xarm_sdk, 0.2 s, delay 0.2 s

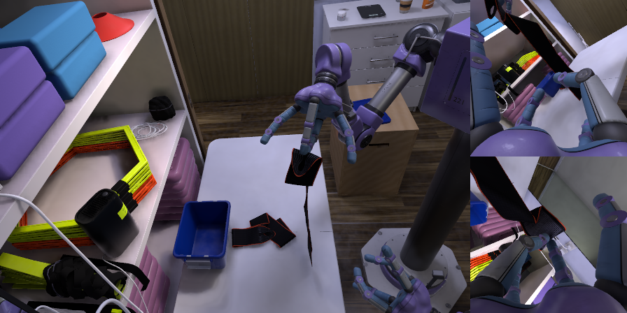R 670 -145 562, 76 44 -47, 41 23 88, 0, tips 0 -11 181, 116 0 177, -1 8 183, -116 0 177. L 645 79 234, 17 -97 16, -98 -18 0, 34, tips 0 27 179, 145 0 159, 0 -26 179, -145 0 159. Camera 1078 303 1140, -30 -66 -69, -83 54 -15
right.set_servo_cartesian([670.2, -145.3, 562.5, 118.0, -0.3, 120.1])
right.set_gripper_position(0)
right.move_thumb(0.0, -11.0, 181.3)
right.move_index(115.6, 0.0, 176.6)
right.move_middle(-0.9, 7.6, 182.7)
right.move_ring(-115.6, 0.0, 176.6)
left.set_servo_cartesian([645.1, 79.0, 234.4, -1.5, -81.1, 101.7])
left.set_gripper_position(146)
left.move_thumb(0.0, 27.1, 178.5)
left.move_index(144.7, 0.0, 158.8)
left.move_middle(0.0, -26.2, 178.8)
left.move_ring(-144.7, 0.0, 158.8)

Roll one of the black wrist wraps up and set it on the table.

right.set_servo_cartesian([672.4, -108.8, 579.9, 118.1, -0.4, 120.0])
right.move_thumb(0.0, 15.4, 163.9)
right.move_index(115.7, 0.0, 176.4)
right.move_middle(0.1, -30.4, 156.8)
right.move_ring(-115.7, 0.0, 176.4)
left.set_servo_cartesian([645.1, 79.4, 234.6, -1.6, -81.1, 101.8])
left.set_gripper_position(148)
left.move_thumb(0.0, 27.2, 178.5)
left.move_index(147.1, 0.0, 156.6)
left.move_middle(0.0, -26.6, 179.0)
left.move_ring(-147.1, 0.0, 156.7)
